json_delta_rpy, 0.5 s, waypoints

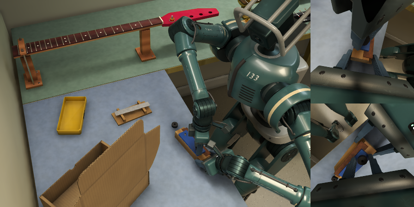R 343 130 59, 0 0 -100, 40 91 0, 36. L 328 160 23, 12 -74 -66, -97 -21 6, 58. Base. Camera 772 829 1116, -24 -66 -72, -94 35 -1

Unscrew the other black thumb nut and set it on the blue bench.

{"right": {"position": {"x": 0.7, "y": 0.1, "z": 0.2}, "rotation": {"roll": 0.1, "pitch": -0.1, "yaw": 4.8}, "grip": 0.20}, "left": {"position": {"x": 0.3, "y": 0.5, "z": -2.5}, "rotation": {"roll": 0.5, "pitch": -0.5, "yaw": 0.0}, "grip": 0.49}, "base": {"forward": -0.2, "left": -0.1, "turn_left": 0.0}}
